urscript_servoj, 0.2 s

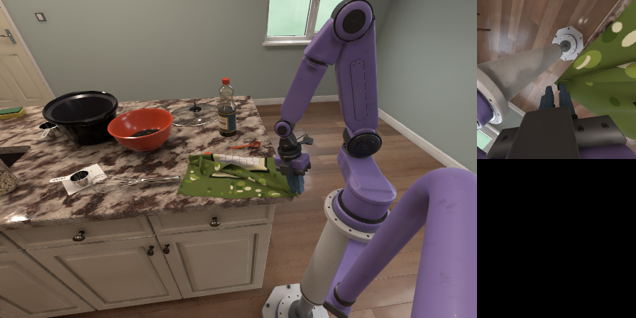R joints 60 -87 17 148 16 34 -75, 176 -21 20, -35 0 -94, 94 -4 -34, 14. Camera 33 472 524, 48 -62 -62, -79 -61 0
servoj([1.0400, -1.5180, 0.3025, 2.5808, 0.2835, 0.5938, -1.3174])
rq_move(216)

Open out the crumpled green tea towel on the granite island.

servoj([1.0683, -1.5504, 0.3089, 2.5769, 0.2983, 0.6020, -1.3276])
